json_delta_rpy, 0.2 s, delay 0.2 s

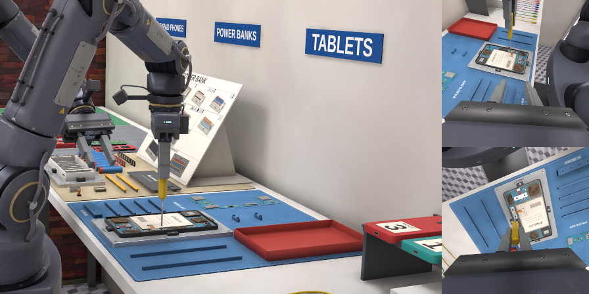R 388 -21 988, 0 0 -100, 25 97 0, 15. L 316 186 972, 15 -76 -63, -98 -19 0, 40. Base. Camera -86 -1355 1301, 40 90 -18, 92 -40 4

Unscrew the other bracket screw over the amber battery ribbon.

{"right": {"position": {"x": -0.6, "y": -0.7, "z": -2.0}, "rotation": {"roll": 0.0, "pitch": 0.0, "yaw": -12.9}, "grip": 0.00}}
